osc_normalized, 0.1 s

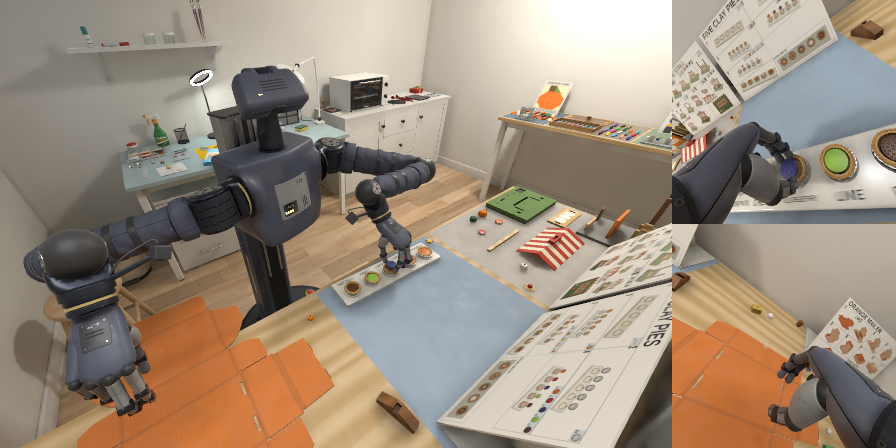R 311 -519 171, 0 0 -100, 93 -37 0, 39, tips 15 20 125, 23 74 126, 6 74 126, -10 40 66, -21 39 60. L 426 81 49, 0 0 -100, -100 1 0, 26, tips 15 -24 125, 25 -64 126, 6 -66 125, -10 -41 60, -22 -40 55. Base. Camera 695 -490 621, -53 63 -57, 78 63 -3

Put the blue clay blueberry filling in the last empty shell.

[0.000, 0.000, 0.000, 0.000, 0.000, 0.000, 0.18, 0.000, 0.000, 0.000, 0.000, 0.000, 0.000, 0.000, 0.000, 0.000, 0.000, 0.000, 0.000, 0.000, 0.000, 0.000, 0.000, 0.000, 0.000, 0.000, 0.000, 0.000, 0.78, 0.000, 0.000, 0.000, 0.000, 0.000, 0.000, 0.000, 0.000, 0.000, 0.000, 0.000, 0.000, 0.000, 0.000, 0.000, 0.000, 0.000, 0.000]
